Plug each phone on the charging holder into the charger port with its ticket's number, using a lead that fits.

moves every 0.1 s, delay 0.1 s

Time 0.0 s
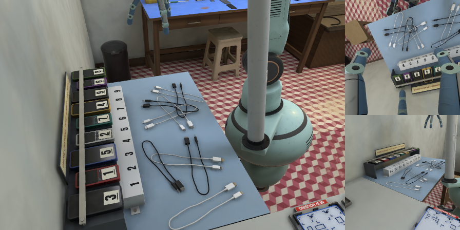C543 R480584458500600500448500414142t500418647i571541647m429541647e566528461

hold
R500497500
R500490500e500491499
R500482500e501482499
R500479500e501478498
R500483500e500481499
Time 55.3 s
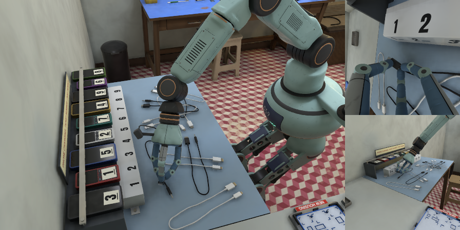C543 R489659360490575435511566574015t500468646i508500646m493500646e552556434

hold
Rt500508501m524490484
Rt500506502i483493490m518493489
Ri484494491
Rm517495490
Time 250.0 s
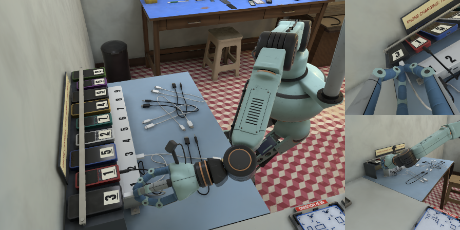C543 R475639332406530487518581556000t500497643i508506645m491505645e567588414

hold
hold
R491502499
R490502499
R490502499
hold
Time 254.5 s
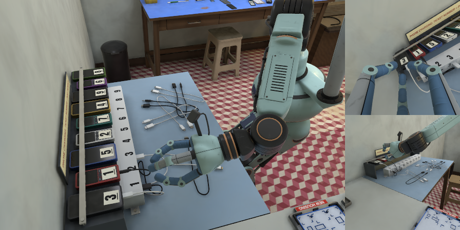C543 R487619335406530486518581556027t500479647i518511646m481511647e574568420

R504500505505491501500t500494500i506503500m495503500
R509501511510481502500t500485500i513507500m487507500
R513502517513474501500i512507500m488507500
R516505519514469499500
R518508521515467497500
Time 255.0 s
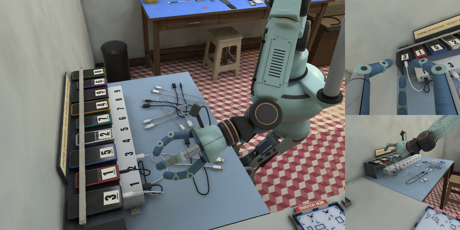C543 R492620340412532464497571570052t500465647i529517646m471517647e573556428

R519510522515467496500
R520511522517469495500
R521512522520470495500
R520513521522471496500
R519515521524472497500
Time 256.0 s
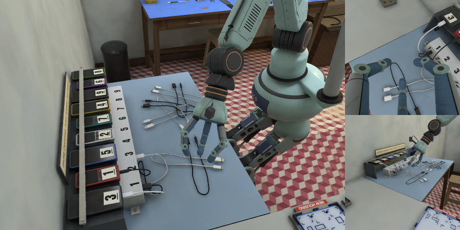C543 R515636362479580444422521559056t500464647i531518646m469518647e570537455

R518525515526475499500
R517529514528476501500
R517532513529478502500
R514533511526482502500
R511532509523486503500
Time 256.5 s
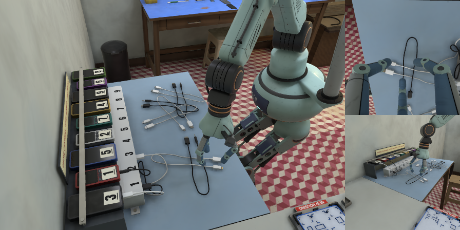C543 R524652371494599484403498524056t500464647i531518646m469518647e567544446

R507522505515491502500
R503509501
hold
hold
Rt500502500i495497500m505497500
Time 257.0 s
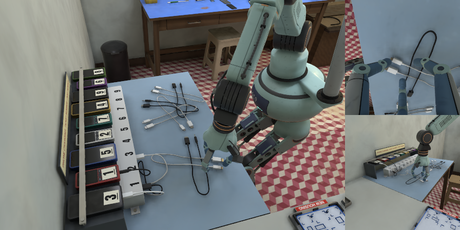C543 R527660374492600501401492513056t500464647i531518646m469518647e567551438

Ri496497502m504497502
Ri496497502m504497502
Ri495497501m505497501
Ri495497501m505497501
Ri494497500m506497500
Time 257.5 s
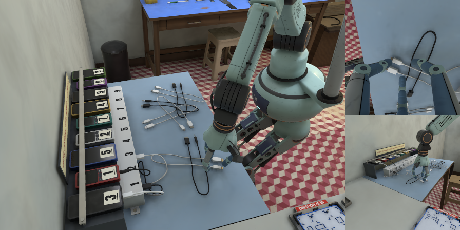C543 R527660374492600501401492513046t500466647i525514648m474514648e567551438

Ri494497500m506497500
Ri493496499m507496499
Ri493496499m507496499
Ri493496498m507496498
Ri495497499m506497499
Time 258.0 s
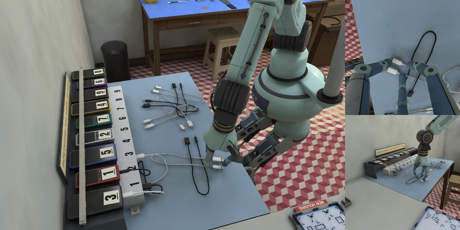C543 R527660374492600501401492513032t500466647i516509648m483509648e567551438

hold
R500501500
R500505500500499498500
R500509499500497496500
R500509499
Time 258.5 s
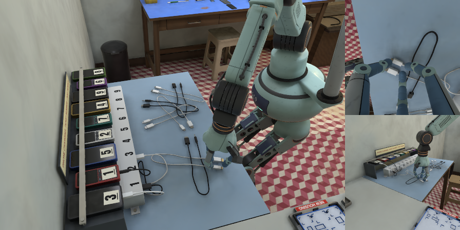C543 R527661374494600501401494512025t500466647i512507647m488507647e566552437

R500508500
R501507500
R501505500
R500503500
hold
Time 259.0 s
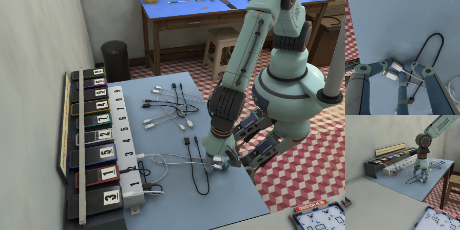C543 R527665373496600501401496511025t500466647i512507647m488507647e565554436

Rt500501500
hold
Rt500502500i494497499m506496499
Rt500503500
Ri494497499
Ri494497498m506496497
Rt500502499i492495496m509495495
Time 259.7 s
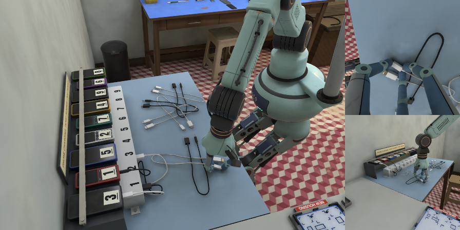C543 R527665373496600501401496511020t500467647i509505647m491505647e565554436

Ri491495495m510495494
Ri490495494m510495494
Rt500502499i489496494m511496494
hold
hold
R499498500499500495500t500501500i495500498m505500498
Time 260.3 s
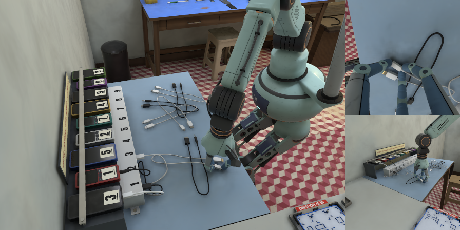C543 R527665373496600501401496511018t500466646i508503646m492503646e565554436

R497495500498500489500t500501501i493500497m507499497
R495494501498500484500t500502501i491499496m509499496
R495494501498500482500t500503501i489499495m511499495
R496495500498500481500t500503500i487498494m513498494
R496496500498500481500t500503499i485497493m515497493
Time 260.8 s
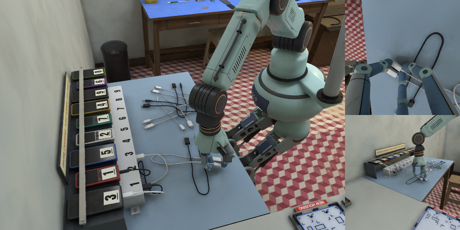C543 R526662374517599498402517510018t500467647i508504646m492504646e559559437

R496497500497500482500
R496498500497501482500
R496499500497500481500
R496500500497500481500
R497500500498500483500
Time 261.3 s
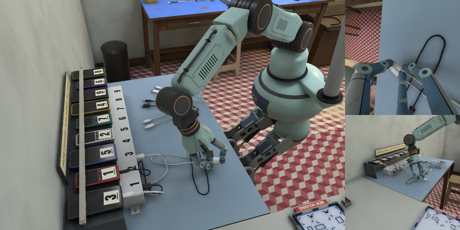C543 R525660374549587495414550509016t500468647i507504647m493504647e549573435

R498500501499500486500
R499500501499500492500
hold
hold
hold
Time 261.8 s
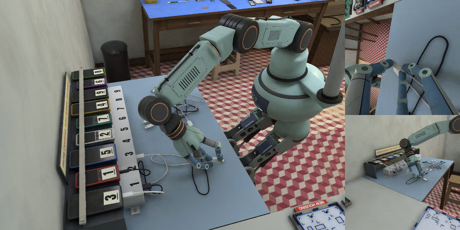C543 R524660374566575493425566508016t500468647i507504647m493504647e543585435

Rt500510500i492496494m507496494
Rt500514502i491495492m509495492
Rt500511503
Rt500504503m510498494
Rt500505500m507498496
